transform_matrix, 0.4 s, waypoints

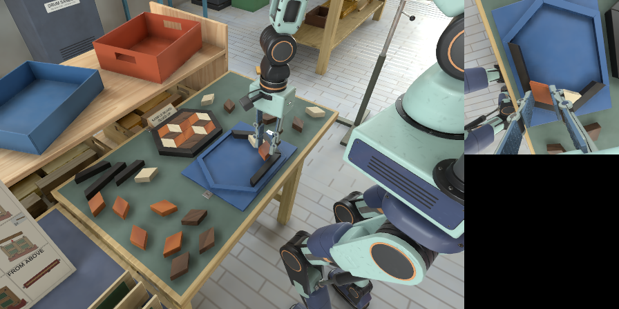R 329 139 774, -1 2 -100, 96 27 -1, 33. Base. Camera -96 584 1343, 56 -43 -71, -61 -79 0
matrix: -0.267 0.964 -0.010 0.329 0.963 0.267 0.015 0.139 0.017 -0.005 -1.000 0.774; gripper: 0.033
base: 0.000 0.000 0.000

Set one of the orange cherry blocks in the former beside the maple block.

matrix: -0.267 0.964 -0.008 0.327 0.963 0.268 0.015 0.133 0.016 -0.004 -1.000 0.764; gripper: 0.029
